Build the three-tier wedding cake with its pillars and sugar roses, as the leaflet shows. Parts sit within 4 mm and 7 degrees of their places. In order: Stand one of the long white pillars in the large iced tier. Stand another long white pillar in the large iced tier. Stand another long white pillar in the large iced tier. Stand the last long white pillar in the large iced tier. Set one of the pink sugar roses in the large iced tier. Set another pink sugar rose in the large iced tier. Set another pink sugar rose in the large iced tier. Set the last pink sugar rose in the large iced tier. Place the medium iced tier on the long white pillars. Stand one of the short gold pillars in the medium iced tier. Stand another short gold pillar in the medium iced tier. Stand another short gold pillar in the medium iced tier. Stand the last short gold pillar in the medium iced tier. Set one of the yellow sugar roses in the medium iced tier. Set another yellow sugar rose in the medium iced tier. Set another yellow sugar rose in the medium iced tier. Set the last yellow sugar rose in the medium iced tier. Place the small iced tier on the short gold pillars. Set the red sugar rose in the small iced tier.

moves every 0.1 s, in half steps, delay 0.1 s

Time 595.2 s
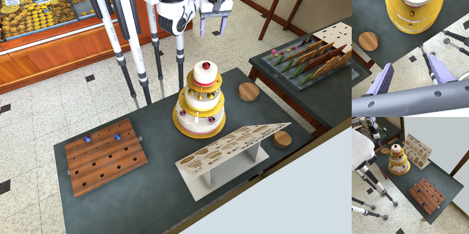C557 R536606420501600499401501490070e561574504

done
